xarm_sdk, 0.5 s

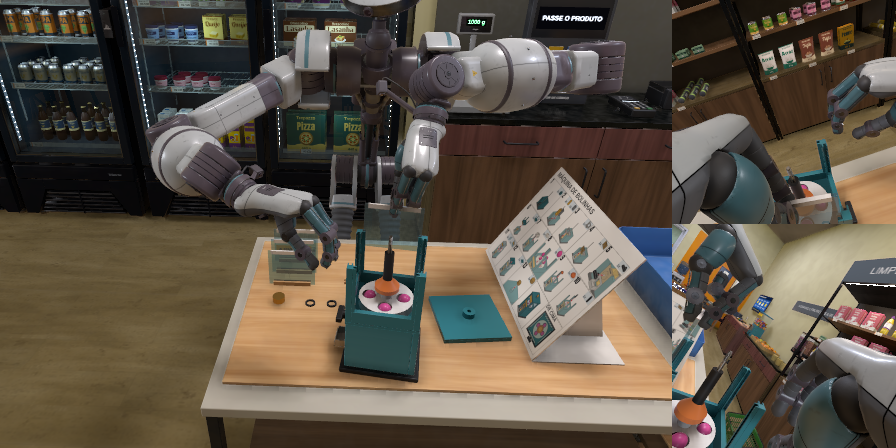R 887 -131 279, 28 48 -83, 41 72 56, 20, tips 22 38 153, 34 78 154, 9 79 154. L 774 14 322, -1 -25 -97, -100 -8 3, 0, tips 22 -45 153, 25 -63 154, 8 -56 79. Base. Camera 1608 -92 764, -87 -1 -50, -2 100 1
right.set_servo_cartesian([886.6, -130.9, 278.8, 146.1, -0.1, 150.1])
right.set_gripper_position(144)
right.move_thumb(21.6, 37.6, 153.3)
right.move_index(33.8, 77.6, 154.1)
right.move_middle(8.6, 78.7, 154.1)
left.set_servo_cartesian([774.2, 13.6, 322.5, 178.0, -14.6, -85.1])
left.set_gripper_position(0)
left.move_thumb(21.8, -44.9, 153.5)
left.move_index(25.3, -62.8, 154.4)
left.move_middle(8.5, -56.2, 78.9)
base.move(0.0, 0.0, 0.0)

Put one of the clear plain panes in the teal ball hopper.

right.set_servo_cartesian([886.4, -131.2, 279.5, 146.1, 0.0, 150.1])
right.set_gripper_position(145)
right.move_thumb(21.7, 37.6, 153.3)
right.move_middle(8.6, 79.1, 154.2)
left.set_servo_cartesian([772.9, 12.8, 264.0, 178.4, -14.3, -85.2])
left.move_thumb(26.5, -62.8, 147.5)
left.move_index(26.3, -56.6, 151.4)
left.move_middle(8.5, -56.3, 78.9)
